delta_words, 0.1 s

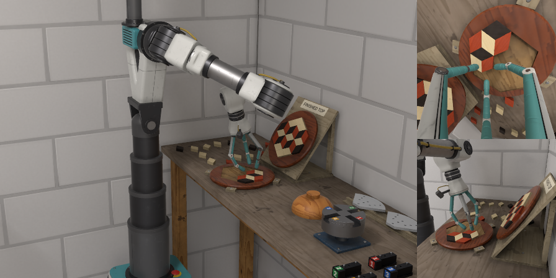R 156 747 2017, 25 96 12, -82 15 55, 43, tips 0 -28 199, 24 14 199, -24 14 199. Base. Camera 1596, 0 30 95, 100 0 0

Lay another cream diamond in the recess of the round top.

R left 15 up 8 away 32 tipnear 1 ccw 5 tipleft 1t500500500i500500500m501499500 B500500500
